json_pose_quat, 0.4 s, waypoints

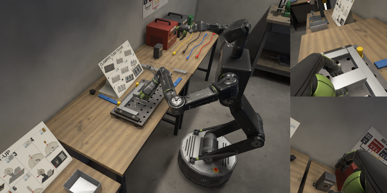R 439 -373 1131, 44 -16 -88, 80 -38 46, 50, tips 15 14 124, 24 80 126, 6 80 125, -10 40 66, -22 39 59. L 572 203 931, 47 -10 -88, -21 -98 0, 24, tips 17 -26 124, 23 -65 126, 6 -65 125, -10 -43 56, -22 -42 51. Base. Camera 231 1277 1892, 21 -73 -65, -96 -29 1
{"right": {"position": [0.439, -0.373, 1.131], "rotation": [0.190, 0.818, 0.523, 0.147], "gripper": 0.050, "thumb": [0.015, 0.014, 0.124], "index": [0.024, 0.080, 0.126], "middle": [0.006, 0.080, 0.125], "ring": [-0.010, 0.040, 0.066], "little": [-0.022, 0.039, 0.059]}, "left": {"position": [0.572, 0.203, 0.931], "rotation": [0.026, 0.963, -0.103, 0.248], "gripper": 0.024, "thumb": [0.017, -0.026, 0.124], "index": [0.023, -0.065, 0.126], "middle": [0.006, -0.065, 0.125], "ring": [-0.010, -0.043, 0.056], "little": [-0.022, -0.042, 0.051]}, "base": [0.000, 0.000, 0.000]}

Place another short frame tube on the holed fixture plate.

{"right": {"position": [0.439, -0.373, 1.132], "rotation": [0.185, 0.818, 0.524, 0.149], "gripper": 0.051, "thumb": [0.015, 0.013, 0.124], "index": [0.023, 0.079, 0.125], "middle": [0.006, 0.079, 0.125], "ring": [-0.010, 0.041, 0.065], "little": [-0.021, 0.039, 0.059]}, "left": {"position": [0.570, 0.188, 0.894], "rotation": [0.022, 0.963, -0.105, 0.247], "gripper": 0.009, "thumb": [0.021, -0.065, 0.108], "index": [0.020, -0.041, 0.117], "middle": [0.005, -0.048, 0.117], "ring": [-0.010, -0.042, 0.056], "little": [-0.021, -0.042, 0.051]}}
